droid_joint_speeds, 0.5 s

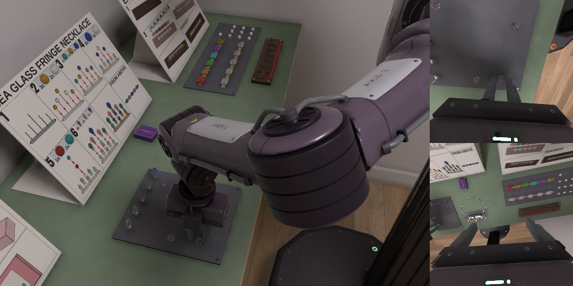R joints 135 22 -129 85 -75 42 144, 539 -164 361, 0 0 -100, 0 -100 0, 110. L joints 89 66 -121 106 -59 -9 43, 394 334 31, -1 0 -100, -100 -9 1, 21. Torso joints 781. Camera 206 757 724, 25 -68 -68, -94 -35 1

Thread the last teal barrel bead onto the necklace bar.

[0.00, 0.00, 0.00, 0.00, 0.00, 0.00, 0.00, 0.00, -0.07, -0.02, -0.01, -0.05, 0.09, -0.02, -0.03, 0.81, 0.000]
